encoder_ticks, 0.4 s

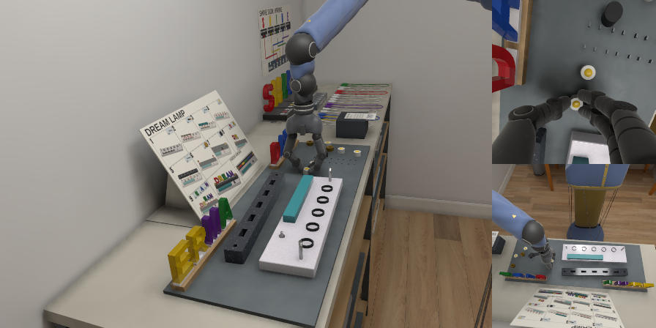R joints 105 44 -124 117 -64 -1 -28, 655 -258 893, 0 0 -100, -99 -13 0, 11, tips 0 -17 175, 15 15 176, -15 18 178. Torso joints 752. Base. Camera 372 836 1392, 37 -84 -39, -92 -37 -9
3238,2544,632,3378,1321,2032,1732,11,0,-17,175,15,15,176,-15,18,178,752,0,0,2048

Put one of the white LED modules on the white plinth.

3267,2516,652,3406,1300,2059,1788,0,0,1,168,15,4,172,-15,2,171,752,0,0,2048
